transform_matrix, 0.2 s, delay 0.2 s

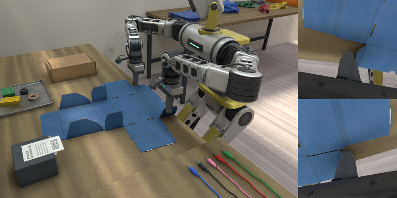R 311 -199 12, 0 -1 -100, 0 -100 1, 0. L 312 160 68, 0 1 -100, 0 -100 -1, 0. Base. Camera 731 882 607, -36 -78 -51, -91 41 1
right matrix: 1.000 -0.002 0.000 0.311 -0.002 -1.000 -0.007 -0.199 0.000 0.007 -1.000 0.012; gripper: 0.000
left matrix: 1.000 0.000 0.003 0.312 0.000 -1.000 0.010 0.160 0.003 -0.010 -1.000 0.068; gripper: 0.000
base: 0.000 0.000 0.000

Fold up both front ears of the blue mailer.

right matrix: 1.000 0.000 -0.003 0.311 0.000 -1.000 0.003 -0.197 -0.003 -0.003 -1.000 0.010
left matrix: 1.000 0.000 -0.001 0.312 0.000 -0.997 -0.073 0.107 -0.001 0.073 -0.997 0.056
